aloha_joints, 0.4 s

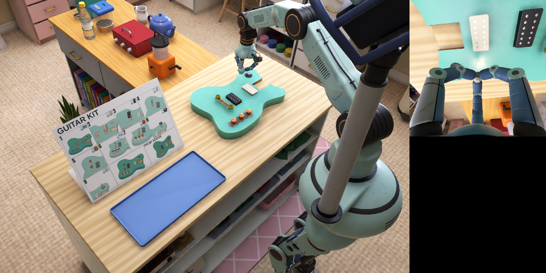R joints 16 53 66 1 57 -68, 616 -175 114, 0 0 -100, 62 79 0, 7, tips 0 -12 132, 10 5 132, -10 5 132. Torso joints 321. Base. Camera -218 860 1105, 49 -47 -74, -68 -73 1
[0.276, 0.932, 1.143, 0.023, 1.003, -1.192, 0.05, 0.000, -0.012, 0.132, 0.010, 0.005, 0.132, -0.010, 0.005, 0.132, 0.321, 0.000, 0.000, 0.000]

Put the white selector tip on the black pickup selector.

[0.358, 1.099, 0.873, 0.023, 1.102, -1.271, 0.00, 0.000, -0.009, 0.130, 0.004, 0.002, 0.128, -0.004, 0.002, 0.128, 0.321, 0.000, 0.000, 0.000]
